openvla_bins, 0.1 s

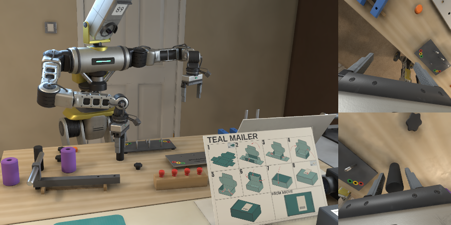R -214 154 1609, -4 96 29, -22 27 -94, 56. L 113 -76 1881, -4 96 29, -68 19 -71, 110. Base. Camera 670, 4 -96 -28

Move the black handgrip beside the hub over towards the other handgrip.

128 129 128 128 128 128 129 128 128 128 128 128 128 255 128 128 128
